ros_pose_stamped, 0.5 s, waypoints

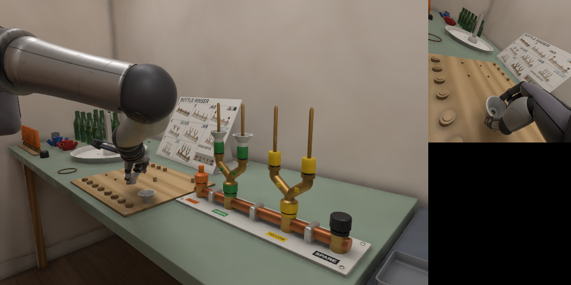R 391 -13 43, -5 35 -94, 87 47 13, 17, tips 13 18 104, 13 58 105, 6 38 53, -8 36 47. Base. Camera -16 -775 318, 69 70 -20, 71 -71 -1
pose: {position: {x: 0.3907, y: -0.0134, z: 0.0430}, orientation: {x: -0.493, y: -0.851, z: -0.142, w: 0.110}}
gripper: {position: 0.0173}
thumb: {thumb_x: 0.0129, thumb_y: 0.0179, thumb_z: 0.1040}
index: {index_x: 0.0126, index_y: 0.0578, index_z: 0.1048}
middle: {middle_x: 0.0055, middle_y: 0.0377, middle_z: 0.0531}
ring: {ring_x: -0.0085, ring_y: 0.0355, ring_z: 0.0473}
base: {forward: 0.0000, left: 0.0000, turn_left: 0.000}

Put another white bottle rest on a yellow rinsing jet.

pose: {position: {x: 0.4048, y: -0.0628, z: 0.1404}, orientation: {x: -0.559, y: -0.809, z: -0.151, w: 0.099}}
gripper: {position: 0.0018}
thumb: {thumb_x: 0.0138, thumb_y: 0.0272, thumb_z: 0.1027}
index: {index_x: 0.0140, index_y: 0.0488, index_z: 0.1029}
middle: {middle_x: 0.0055, middle_y: 0.0379, middle_z: 0.0529}
ring: {ring_x: -0.0084, ring_y: 0.0357, ring_z: 0.0468}
base: {forward: 0.0001, left: 0.0000, turn_left: 0.000}
